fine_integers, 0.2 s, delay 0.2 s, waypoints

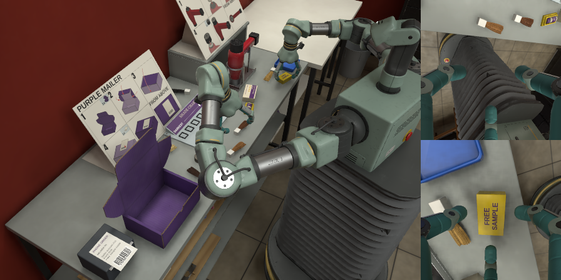R 568 -242 840, 8 -5 -100, -86 50 -9, 70, tips 0 -43 146, 37 21 147, -37 21 147. L 330 322 1041, 0 -44 -90, 87 -45 22, 72, tips 0 43 146, 38 -22 147, -38 -22 147. Base. Camera -301 997 1849, 53 -48 -70, -67 -75 0
56848,-24172,84039,-15497,26786,-1236,7008,0,-4305,14622,3735,2137,14654,-3738,2135,14654,33002,32228,104103,23609,13700,-3137,7163,0,4344,14645,3838,-2192,14673,-3799,-2182,14685,0,0,0

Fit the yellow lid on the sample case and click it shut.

56943,-24263,82108,-15555,26783,-1247,7068,0,-4331,14626,3764,2161,14659,-3767,2159,14658,32984,32268,104131,23582,13720,-3144,7132,0,4322,14717,3805,-2162,14724,-3782,-2163,14686,0,0,0
